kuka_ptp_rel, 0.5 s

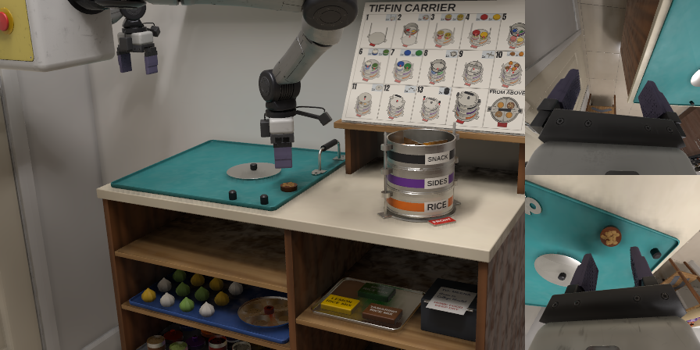R joints 82 51 -124 108 69 -54 119, 424 -290 79, 0 0 -100, -81 -59 0, 53. L joints 54 43 -50 92 64 -103 37, 559 300 239, 0 0 -100, 0 -100 0, 94. Torso joints 491. Base. Camera -860 -1215 532, 76 58 -29, 60 -80 -5

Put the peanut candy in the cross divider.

R: PTP_REL {A1 -2.08, A2 -1.47, A3 -0.28, A4 -1.99, A5 -1.23, A6 1.64, A7 0.76}
